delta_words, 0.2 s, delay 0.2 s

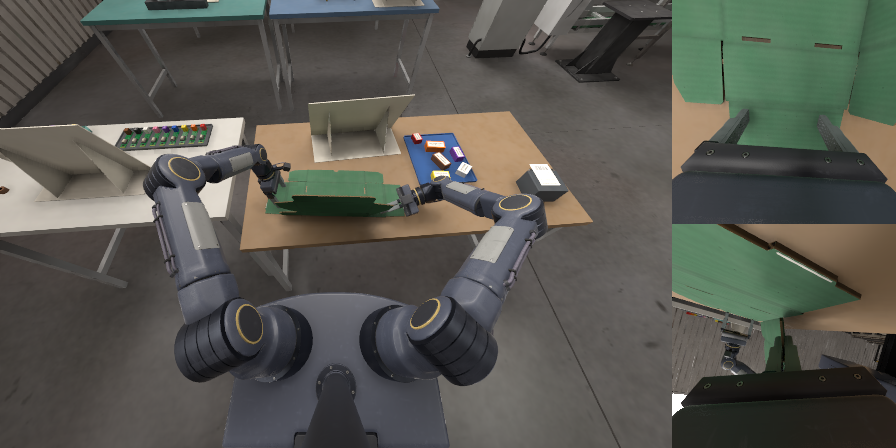R 182 728 478, -90 40 -17, 32 35 -88, 2. L -231 759 574, 21 98 -1, -3 0 -100, 99. Base. Head 0 60. Camera 775, 0 87 50, 100 0 0

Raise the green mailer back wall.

R down 1 near 1 ccw 1 open 16 L down 5 near 1 ccw 1 B500500500
